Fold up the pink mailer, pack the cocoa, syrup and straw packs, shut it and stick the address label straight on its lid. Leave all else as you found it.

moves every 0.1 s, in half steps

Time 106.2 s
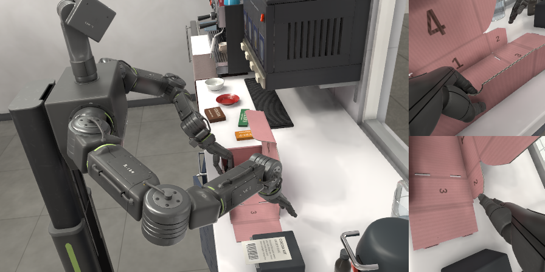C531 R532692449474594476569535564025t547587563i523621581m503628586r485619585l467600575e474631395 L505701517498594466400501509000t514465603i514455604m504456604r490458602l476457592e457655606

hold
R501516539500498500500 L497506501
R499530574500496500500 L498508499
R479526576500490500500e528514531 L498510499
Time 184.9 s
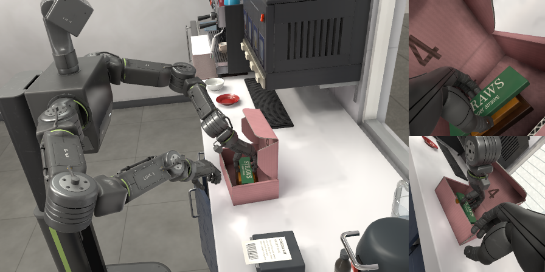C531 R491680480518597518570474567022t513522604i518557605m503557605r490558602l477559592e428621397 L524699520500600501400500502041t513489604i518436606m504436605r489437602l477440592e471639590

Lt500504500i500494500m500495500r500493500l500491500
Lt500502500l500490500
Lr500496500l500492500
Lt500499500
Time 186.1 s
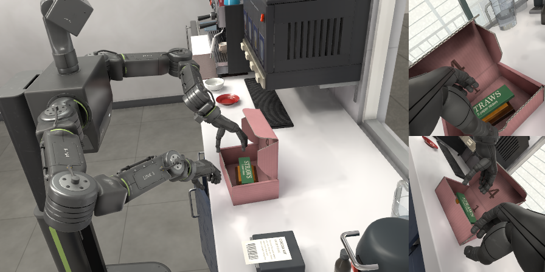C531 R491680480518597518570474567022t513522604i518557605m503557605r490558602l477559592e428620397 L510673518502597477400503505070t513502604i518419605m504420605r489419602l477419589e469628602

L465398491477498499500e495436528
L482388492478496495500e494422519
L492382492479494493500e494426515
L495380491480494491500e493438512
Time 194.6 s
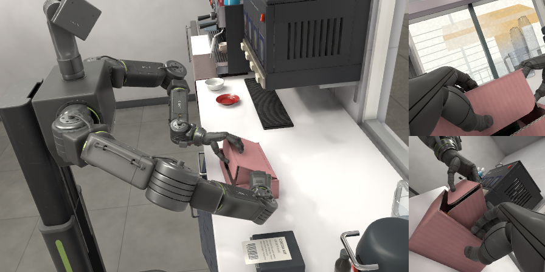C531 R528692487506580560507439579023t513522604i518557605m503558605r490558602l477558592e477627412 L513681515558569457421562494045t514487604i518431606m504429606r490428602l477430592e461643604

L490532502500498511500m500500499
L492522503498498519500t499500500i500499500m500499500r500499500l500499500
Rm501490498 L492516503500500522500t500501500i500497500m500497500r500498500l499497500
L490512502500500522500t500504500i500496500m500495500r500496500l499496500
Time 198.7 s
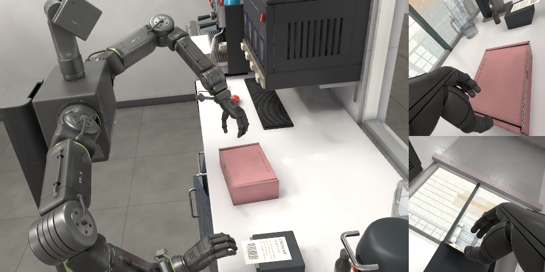C531 R504687422582541540544410503022t513522604i518557605m503557605r490558602l477558592e428626381 L515675543493599490419500559044t513489604i518432605m504433605r490432602l477430591e455600613

R521544507
hold
hold
R496498500
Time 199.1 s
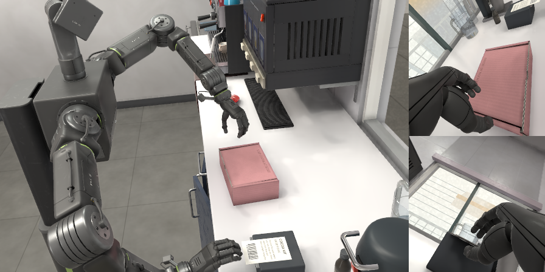C531 R506691423583539540542409502022t513522604i518557605m503557605r490558602l477558592e434631383 L515675543493599490419500559044t513489604i518432605m504433605r490432602l477430591e455600613

hold
R502498501
R512500503
R523500503
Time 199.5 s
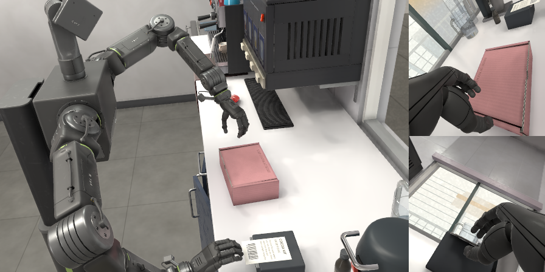C531 R508692423583540540542409502022t513522604i518557605m503557605r490558602l477558592e435631383 L515675543493599490419500559044t513489604i518432605m504433605r490432602l477430591e455600613

R527500503
R529500504
R529500504
R524500504
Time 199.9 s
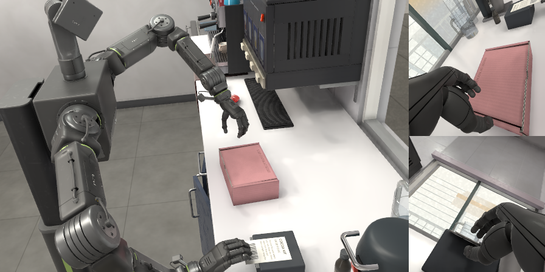C531 R513692423583540540542409502022t513522604i518557605m503557605r490558602l477558592e437632384 L515675543493599490419500559044t513489604i518432605m504433605r490432602l477430591e455600613

R516498503
hold
hold
hold
Rt500505500i500495500m500496500r500494500l500495500
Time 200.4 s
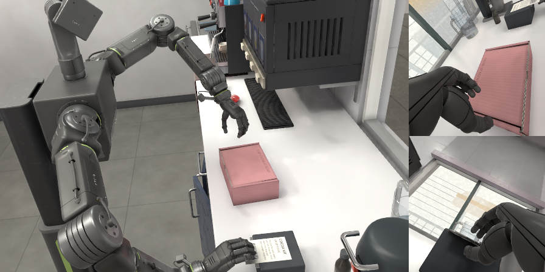C531 R515692423583540540542409502022t513522604i518557605m503556605r490557602l477558592e438633384 L515675543493599490419500559044t513489604i518432605m504433605r490432602l477430591e455600613

hold
Ri500495500m500496500r500494500l500494500
Rt500504500i500495500m500496500r500494500l500494500
Ri500495500m500496500r500494500l500494500
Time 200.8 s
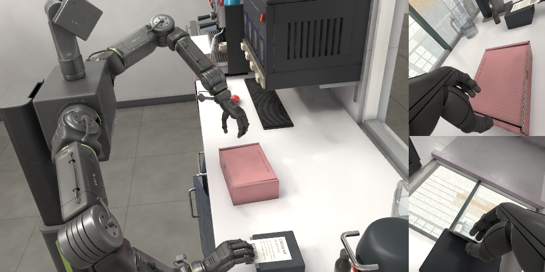C531 R515692423583540540542409502010t513528604i518550605m503551605r490549603l476551592e438633384 L515675543493599490419500559044t513489604i518432605m504433605r490432602l477430591e455600613

Rt500503500i500495500m500496500r500494500l501494500
Rt500504500i500495500m500496500r500499499l501494500
Ri500494500m500496500
Rt500504500m500496500
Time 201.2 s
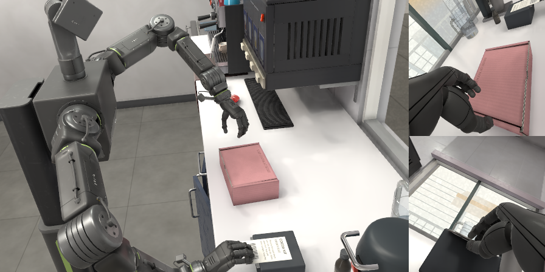C531 R515692423583540540542409502002t513531604i518545606m503547605r490548602l477545592e438633384 L515675543493599490419500559044t513489604i518432605m504433605r490432602l477430591e455600613

Rt500504500m500501500
R497494501t500501500i500497499m500499500
R499484502t501506498i499494498m500497499l500498499
R497472501t501512495i499492497m500496498r500499500
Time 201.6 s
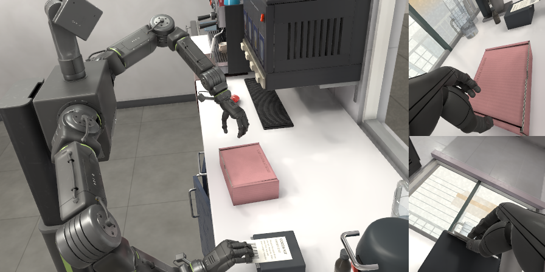C531 R515690423583540540542409502000t513532604i518543606m503546605r490548602l477543592e438632384 L515675543493599490419500559044t513489604i518432605m504433605r490432602l477430591e455600613

R493464501t501515494i499491496m501496498
R487452501500500496500
R480434500500498489500i499490496m500496499r500499499
R478418500500498485500t501507498i499492497m500497499r500499500
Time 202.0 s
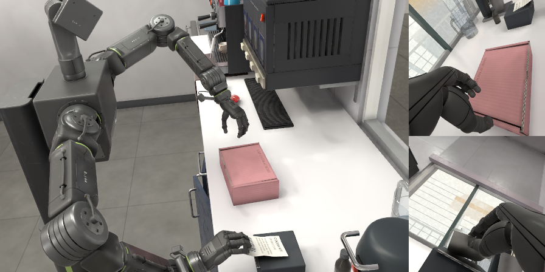C531 R513681423584537540539408502000t513535603i519543606m503545605r490546601l477543591e433628382 L515675543493599490419500559044t513489604i518432605m504433605r490432602l477430591e455600613

R477408499502500481500t501508497
R480420500501500483500t501510496m500496498
R488450502t501512495i498491496r500499500
hold
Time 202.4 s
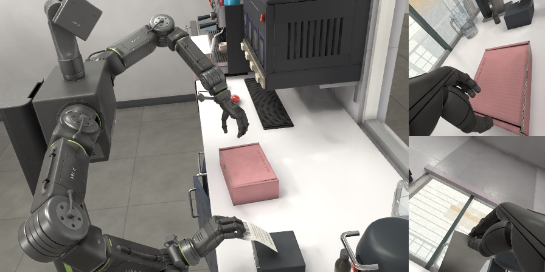C531 R510669423587530540532405502000t513535604i517543606m503545605r490546602l477543591e425622380 L515675543493599490419500559044t513489604i518432605m504433605r490432602l477430591e455600613

Rt501508497i499493497m500497498
R497500501501500498500m501497499
Ri500492497
hold
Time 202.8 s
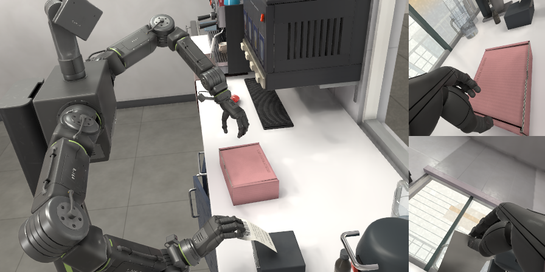C531 R510669423587529540531405502000t513535604i518543606m504545605r490545602l477543591e425622380 L515675543493599490419500559044t513489604i518432605m504433605r490432602l477430591e455600613

hold
hold
R501498548501498498500
R504500593500498496500
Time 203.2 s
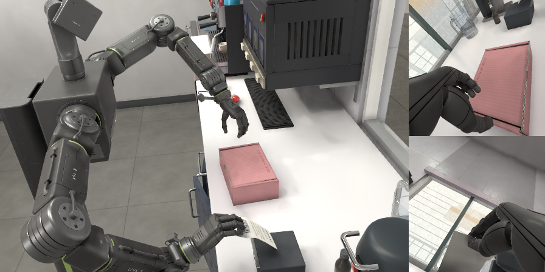C531 R511669427587528541530405502000t513535604i518542606m504545605r490545602l477543591e426623380 L515675543493599490419500559044t513489604i518432605m504433605r490432602l477430591e455600613

R503500625501496494500
R502502633
R501502635500496496500
R501502635501496494500
